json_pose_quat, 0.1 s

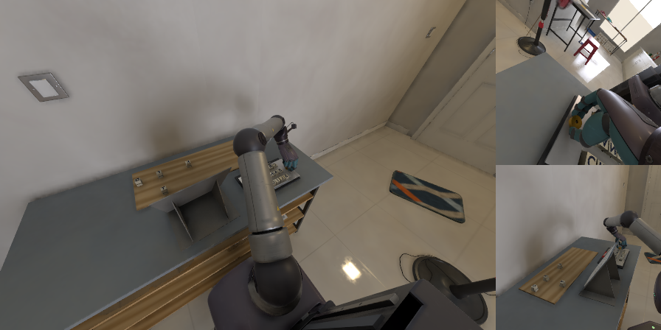R 436 -391 791, 0 0 -100, -100 -8 0, 20, tips 14 28 124, 24 62 125, 6 64 125, -10 40 65, -21 39 59. Base. Head -31 44. Camera 12 111 1409, 61 -36 -70, -51 -86 0
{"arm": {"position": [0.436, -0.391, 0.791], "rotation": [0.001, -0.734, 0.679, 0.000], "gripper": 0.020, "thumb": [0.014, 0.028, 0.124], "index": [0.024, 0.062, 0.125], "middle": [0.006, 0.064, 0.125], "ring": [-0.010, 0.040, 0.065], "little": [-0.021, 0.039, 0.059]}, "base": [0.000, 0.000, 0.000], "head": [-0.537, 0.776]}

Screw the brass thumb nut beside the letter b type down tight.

{"arm": {"position": [0.435, -0.391, 0.789], "rotation": [0.001, -0.678, 0.735, 0.001], "gripper": 0.003, "thumb": [0.019, 0.061, 0.111], "index": [0.021, 0.046, 0.120], "middle": [0.005, 0.048, 0.118], "ring": [-0.010, 0.040, 0.063], "little": [-0.020, 0.039, 0.057]}}
